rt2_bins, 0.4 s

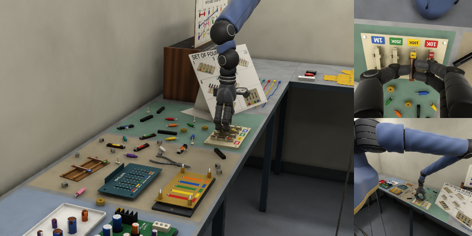R 427 -526 892, -1 0 -100, 51 86 0, 5, tips 0 -15 159, 15 12 160, -15 12 160. Base. Camera 902 998 1465, -18 -93 -32, -98 18 2

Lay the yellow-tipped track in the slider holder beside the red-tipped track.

0 128 127 119 128 127 127 255 128 128 128 128 128 128 128 128 128 128 128 128
